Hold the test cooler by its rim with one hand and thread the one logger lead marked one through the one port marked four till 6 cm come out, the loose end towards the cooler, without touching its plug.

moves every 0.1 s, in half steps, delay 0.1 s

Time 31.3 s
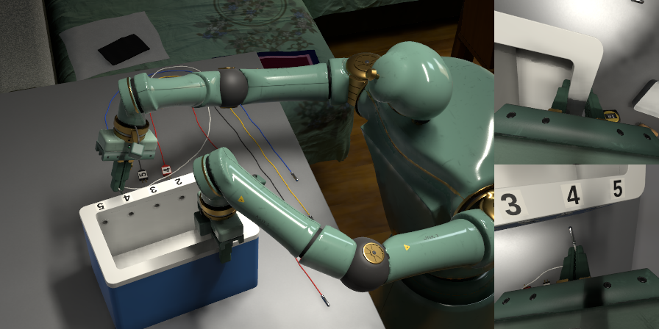C545 R431796522472593477416465459001e487779585 L486794479500600500540500408025e546764450

R509496487510502505500
R509498487
R508498485
R508498485
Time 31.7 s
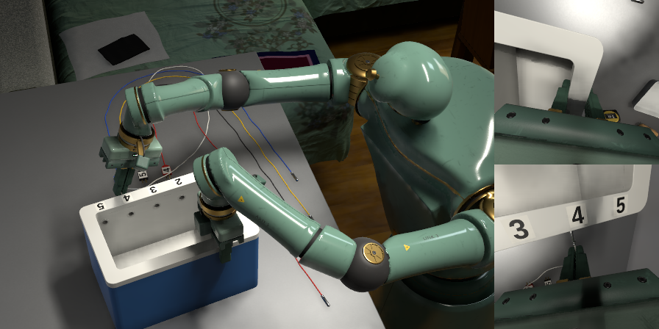C545 R432796519469594484416465457001e488776580 L486794479500600500540500408025e546764450

R509498483
R511498480
R511498480
R513498480
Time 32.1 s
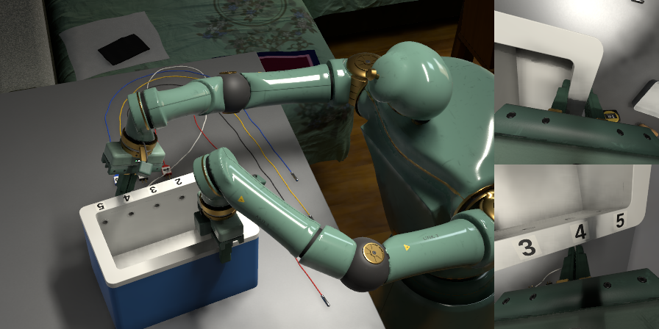C545 R434796515469594484416465457001e489776577 L486794479500600500540500408025e547764450

R513498480
R507498488
hold
hold
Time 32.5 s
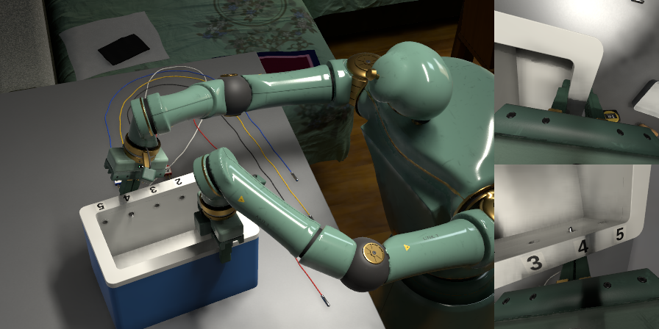C545 R436796511469594484416465458001e489775575 L486794479500600500540500408025e546764450

hold
hold
R502504501486500494500
R502506501474500489540
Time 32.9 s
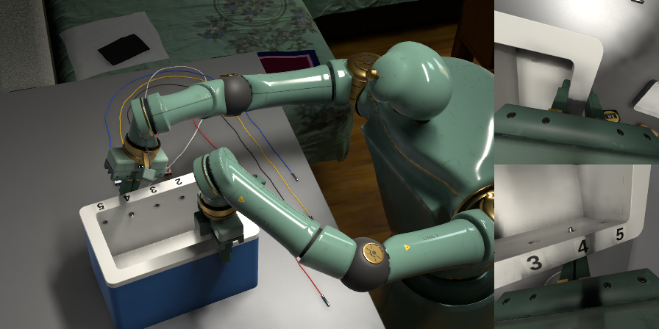C545 R436796511470594482416465458001e489775575 L486794479500600500540500408025e547764450

R501504502481500491540
R502500499493498496526
hold
R501498502498500499500
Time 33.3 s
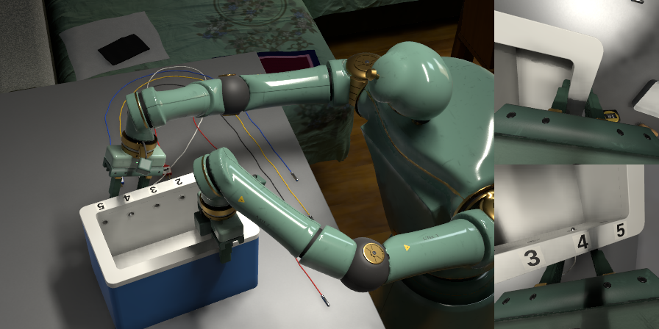C545 R436797511475593472415465461045e488779579 L486794479500600500540500408025e547764449

R501504502488496495500
R501510504476490490500
R502514506471488488500
R502512506471488486500
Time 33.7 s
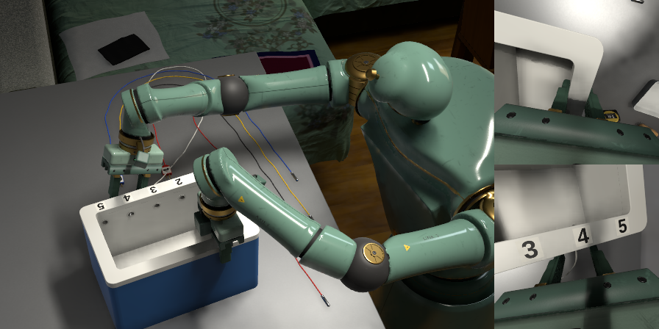C545 R436799512481590460415465462045e488782582 L486794479500600500540500408025e547764449

R502510506471486486500
R502510506469486486500
R504510505469488486500
R502508508471488486500
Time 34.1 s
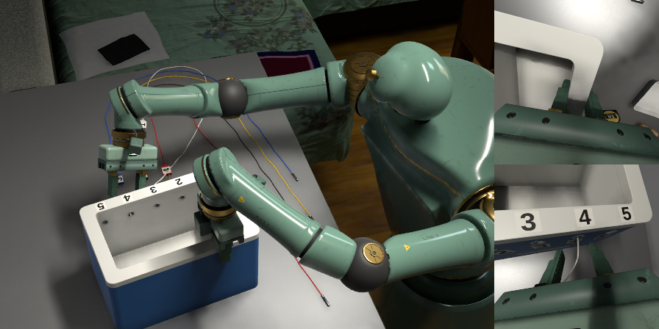C545 R436802513496579439415465461045e488789588 L486794479500600500540500408025e547764449

R502508508471488488500
R502510508469488488500
R502510508471488486500
R502508508473490487500
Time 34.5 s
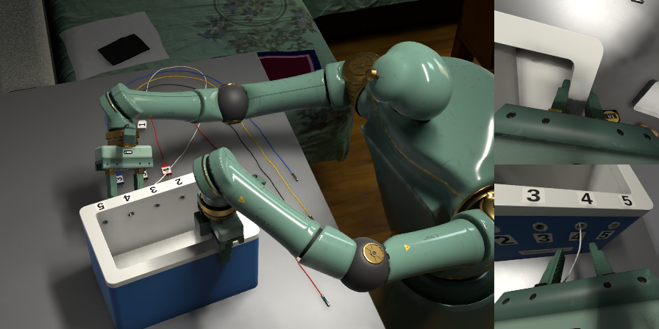C545 R436804514509563423415465461045e489796591 L486794479500600500540500408025e547764449

R502502506483494492500
hold
R502498499
R502498499500500500460
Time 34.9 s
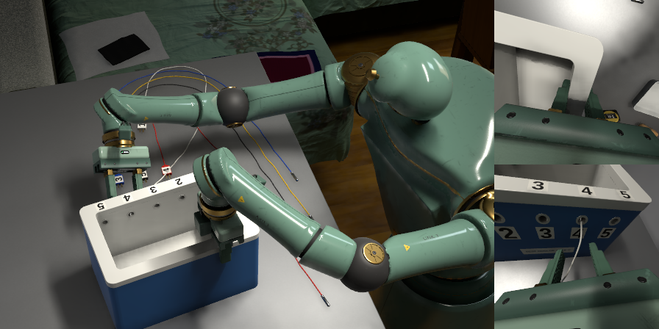C545 R436805515515554417414465462045e489798591 L486794479500600500540500408025e547764449

R502498499500500500460
R502498499500500500476
hold
hold
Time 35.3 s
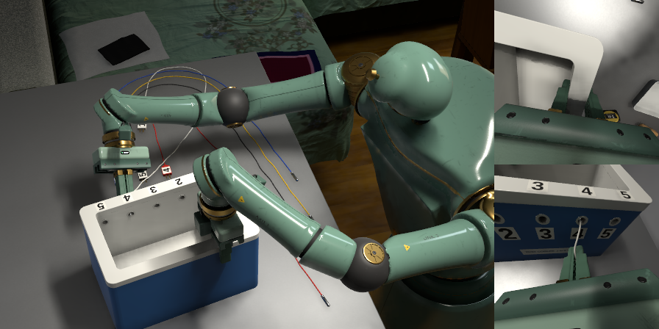C545 R436805515515554417414465462001e489798591 L486794479500600500540500408025e547764449

hold
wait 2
R499496496512504507500
R496494493527510513500
R495492491531512514500
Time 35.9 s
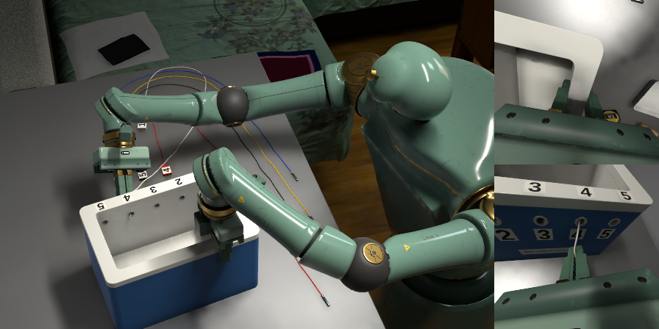C545 R436805514512560421415465461001e489798591 L486794479500600500540500408025e547764449

R495494491532514516500
R497494490532514516500
R497494490531514514500
R499494490531512514500
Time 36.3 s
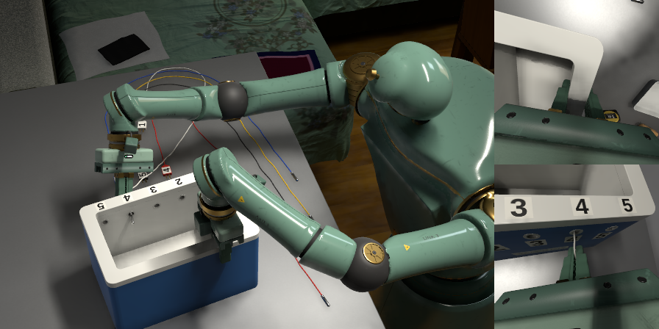C545 R434804512497578437415465461001e488792588 L486794479500600500540500408025e546764450

R500496492532512516500
R502494491532514516500
R502494493529512514540
R501496498519508509540
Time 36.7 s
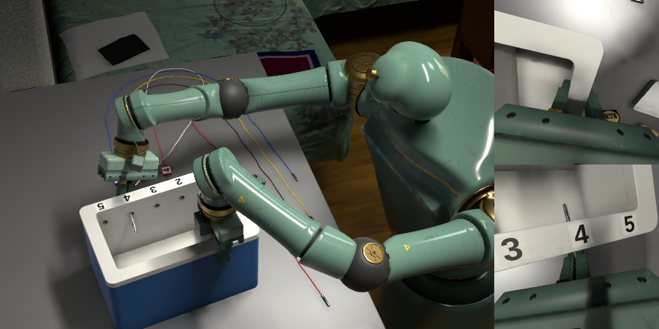C545 R434803510482589459415465461001e488785583 L486794479500600500540500408025e547764450

R502498499507502502540
R502498499500500500514
R502500501498498499500
R504504505486494494500
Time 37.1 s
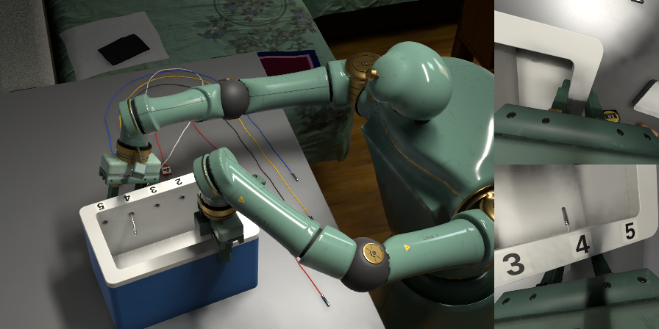C545 R434803510479591464415465461041e488783580 L486794479500600500540500408025e547764449

R504508507474490489500
R505510509469488486500
R506508507469486486500e502540522
R507508508469486486500
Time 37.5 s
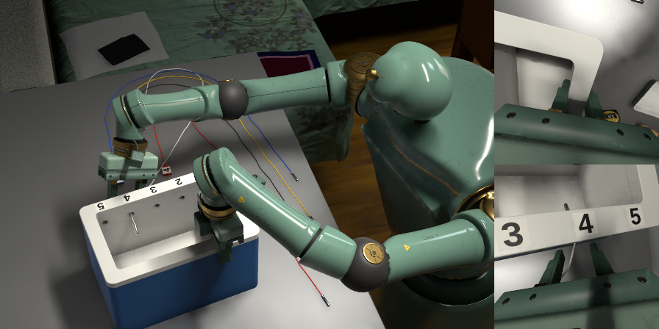C545 R435805511490584446415465461045e488788585 L486794479500600500540500408025e547764449

R507508508468488484500
R505508509468488484500
R505508509467486487500
R507506510469486486500
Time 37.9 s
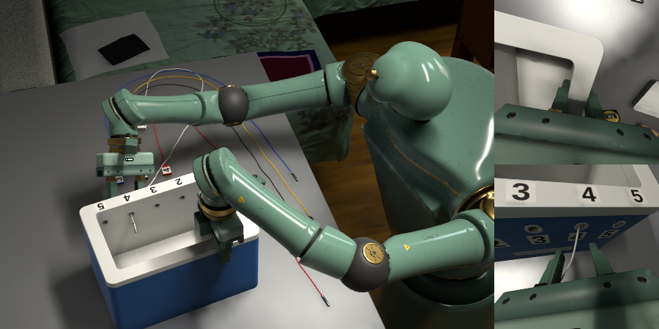C545 R436807513505568427415465461045e489796589 L486794479500600500540500408025e547764449

R507504508471488486500
R504502505481494491500
hold
R502498501
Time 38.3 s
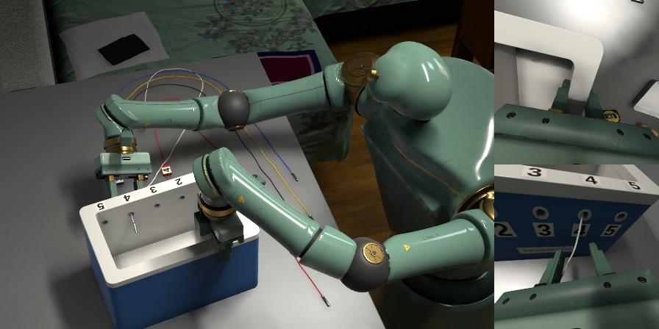C545 R437808514515554417414465462045e490801591 L486794479500600500540500408025e547764449

R502498501500500500460
R502500501500500500460
R502498499500500500466
hold
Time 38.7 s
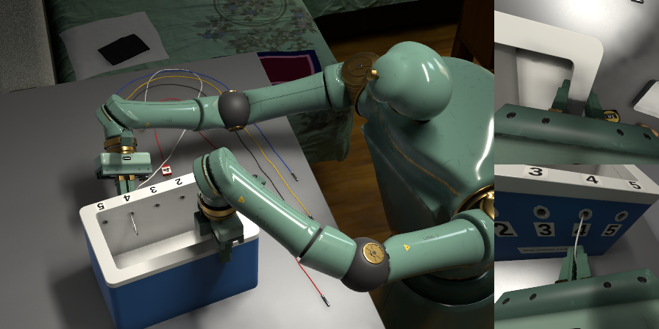C545 R437808514515554417414465462002e490801591 L486794479500600500540500408025e547764449

hold
hold
hold
hold
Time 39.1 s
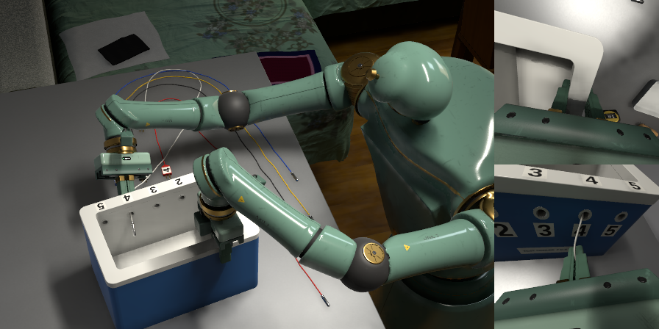C545 R437808514515554417414465462001e490801591 L486794479500600500540500408025e547764449

hold
R498494499514504506500
R494490495529510512500
R493488492532512516500
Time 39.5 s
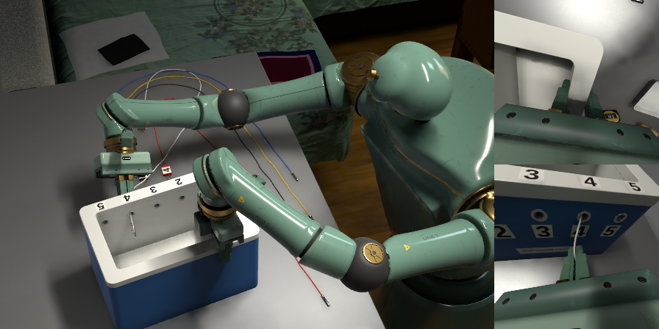C545 R436808514512560421415466461001e490800590 L486794479500600500540500408025e547764449

R493490492532514516500
R494490493532514516500
R496490493531512514500
R498490492531512514500
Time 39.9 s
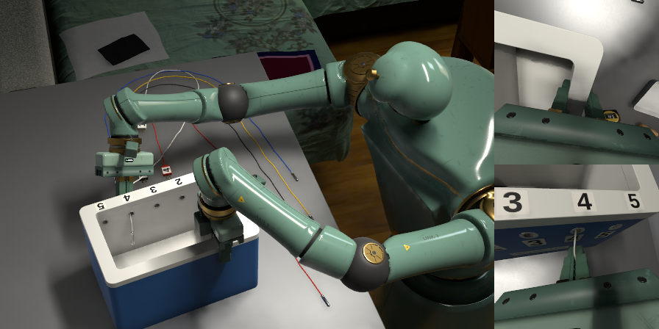C545 R434806512497578438415465461001e488793588 L486794479500600500540500408025e547764450

R498490494532514516500
R500492492532514516500
R502492493529512514500
R503494495517506509500
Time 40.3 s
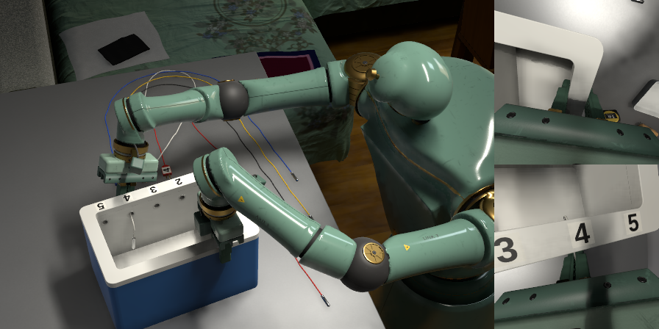C545 R434804510482590459415465461001e488786582 L486794479500600500540500408025e546764450

R502496499505502503500
hold
hold
hold
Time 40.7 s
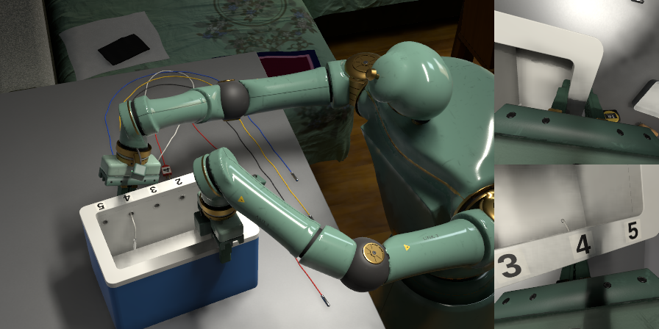C545 R434804510479591464415465461001e488784580 L486794479500600500540500408025e547764449

hold
hold
R502500499
hold
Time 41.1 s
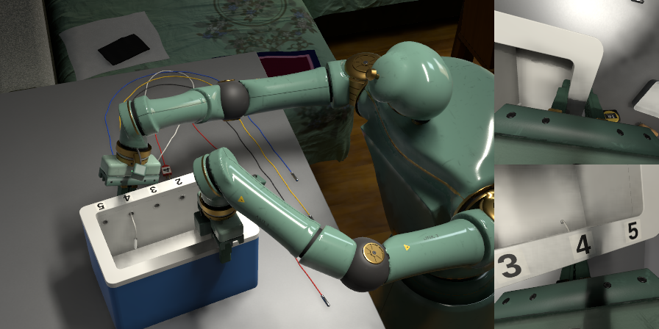C545 R434804510479591464415465461001e488784580 L486794479500600500540500408025e547764450

hold
hold
R504498499502500501500
R503498497505500503500
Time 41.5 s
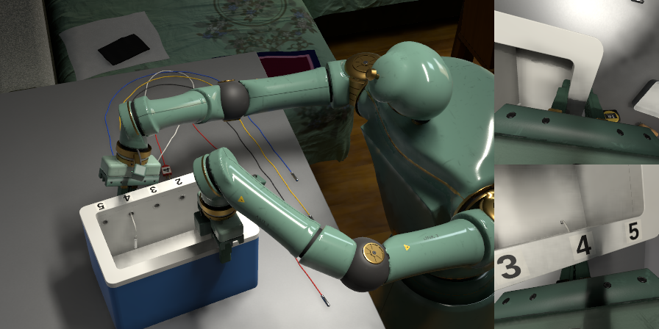C545 R434804510479591464415465461001e488784580 L486794479500600500540500408025e547764450

hold
R503498497500500500539
hold
hold
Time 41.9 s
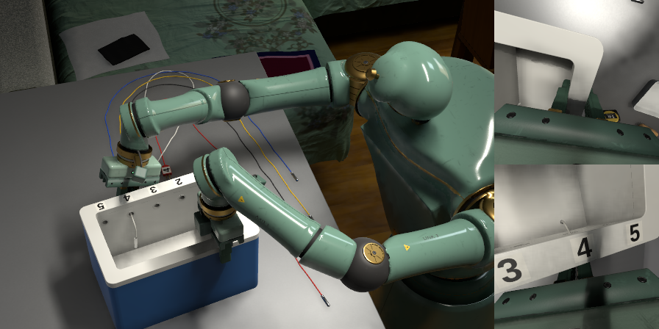C545 R434804510478592466415465461021e488783579 L486794479500600500540500408025e547764449

hold
R504492499
R507470510
R509448522 L501498502500502500535
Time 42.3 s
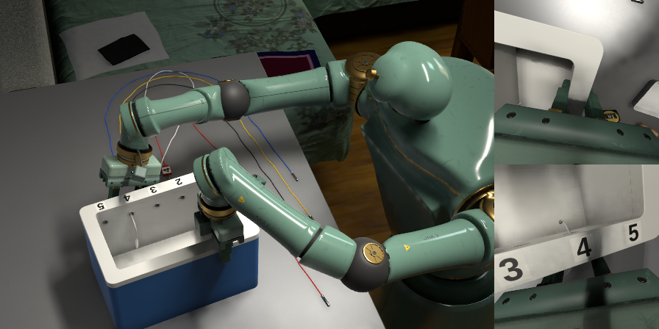C545 R434803510478592466415465461040e488783579 L486794479500600500540500408025e547764449

R508438533495498497500
R509434539490496495500 L502496501499502502500
R510428549483492492500 L502476499495500512500
R515422556476490490500 L501454498490500524500
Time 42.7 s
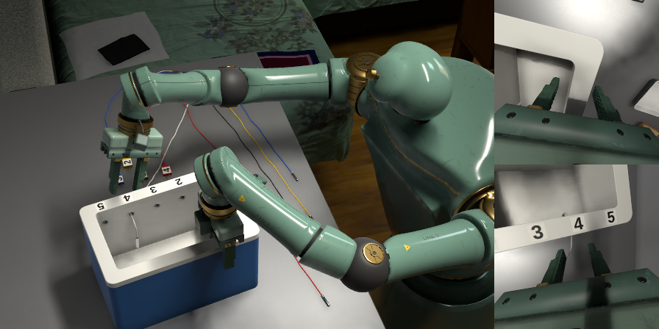C545 R436789517481590461415465461040e487778584 L486793479498600499539500408060e547764449

R518420561473488487500 L503444497491500528500
R515424558473488487500 L505446494493498527500
R508454535483494491500 L507444488496498528500
R503484512 L511442482499498532500e526498461
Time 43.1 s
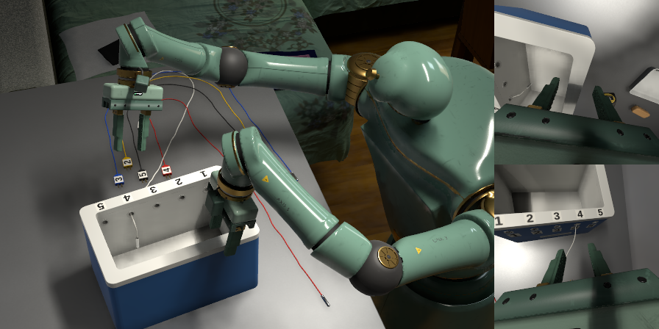C545 R439773530492582443415465461040e487773596 L486781478478597493540503408060e550760444

L515444479503498532500e525508459
L515448479504498528500
L511468486503500516500
L505488496
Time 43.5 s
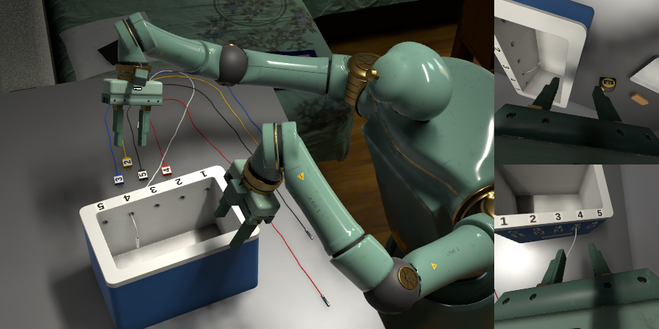C545 R439773530493581442414465461040e487772597 L489769474457590495539513409060e556760436

L501498502500500500500
hold
hold
hold
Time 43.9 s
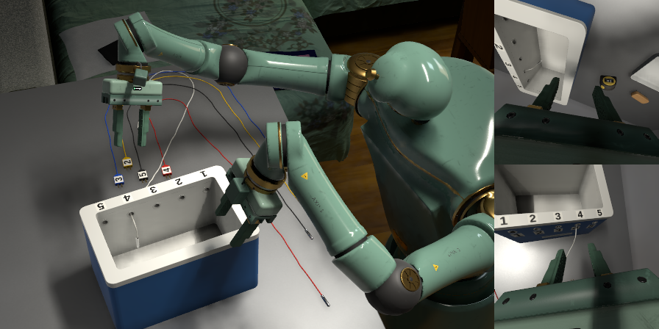C545 R439773530493581442414466461040e487772597 L489769474456590495539514409060e557760435

hold
hold
hold
hold
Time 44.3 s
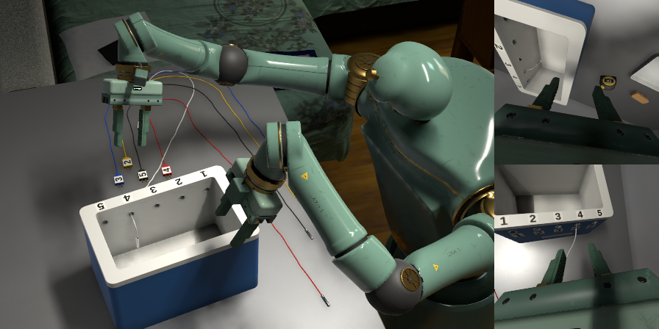C545 R439773530493581442414465461040e487772597 L489769474456590495539514409060e557760435

hold
hold
hold
hold
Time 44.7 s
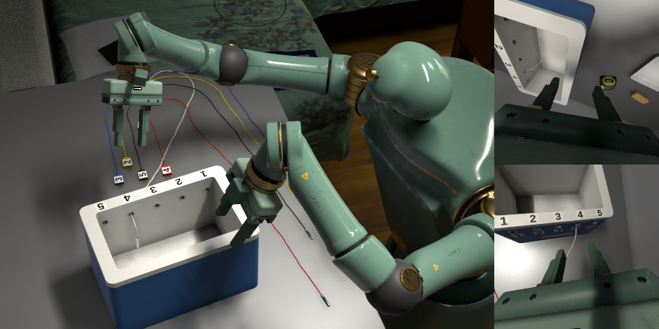C545 R439773530493581442414465461040e487772597 L489769474456590495539514409060e557760435

done
